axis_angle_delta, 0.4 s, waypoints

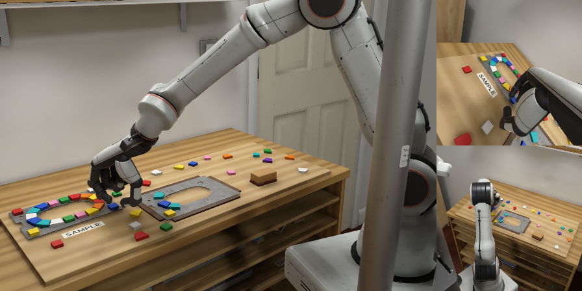R 482 484 46, -1 0 -100, 75 66 -1, 15, tips 25 41 154, 25 92 157, 9 62 105, -14 58 93, -31 55 84. Base. Camera -536 608 550, 88 -34 -33, -36 -93 -1

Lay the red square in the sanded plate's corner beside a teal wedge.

position: -7.0 13.1 -0.5; rotation: 0.00 -0.01 -1.00 23.1; gripper: 1.4; thumb: 0.0 0.0 0.0; index: 0.0 0.0 0.0; middle: 0.0 0.0 0.0; ring: 0.0 0.0 0.0; little: 0.0 0.0 0.0
base: 0.0 0.0 0.0
